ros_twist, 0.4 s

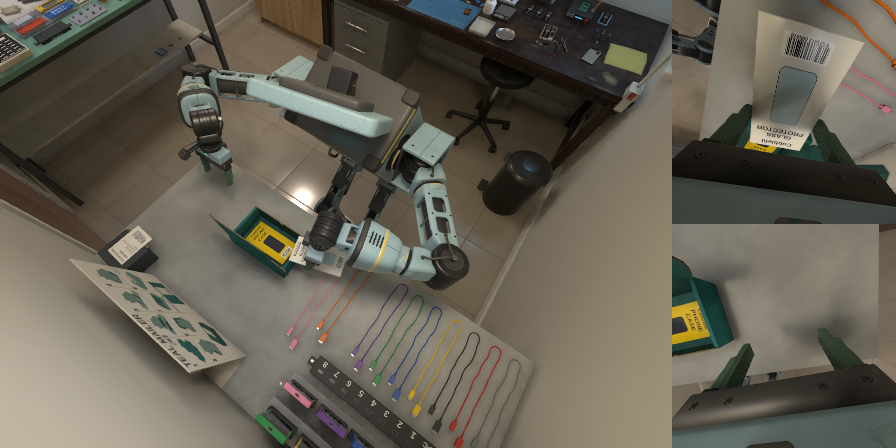R 452 -276 987, 21 2 -98, 6 -100 -1, 90. L 466 141 957, 8 -22 -97, 94 33 1, 85. Base. Camera 702 416 1883, -34 -27 -90, -61 79 -1

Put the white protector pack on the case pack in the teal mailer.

right_twist: {linear: {x: 0.000, y: 0.000, z: 0.000}, angular: {x: 0.00, y: 0.00, z: 0.00}}
right_gripper: {position: 0.090}
left_twist: {linear: {x: 0.048, y: -0.234, z: -0.014}, angular: {x: 0.00, y: 0.00, z: -0.58}}
left_gripper: {position: 0.082}
cmd_vel: {linear: {x: 0.000, y: 0.000}, angular: {z: 0.000}}
